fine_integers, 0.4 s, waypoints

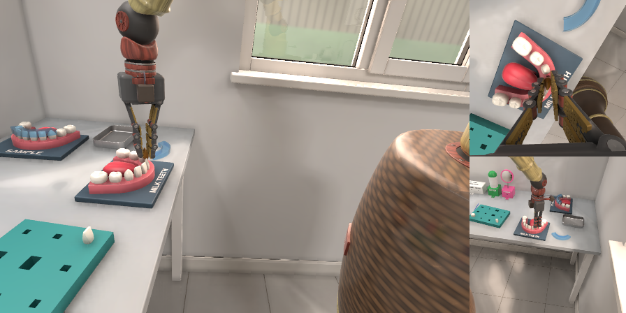R 687 -39 880, 0 0 -100, -58 -81 0, 12. Camera 258 409 1153, 35 -84 -42, -90 -43 10
68705,-3921,88014,29910,-9562,-44,1173

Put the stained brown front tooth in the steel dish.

71626,-5362,91298,30093,-10028,2510,838
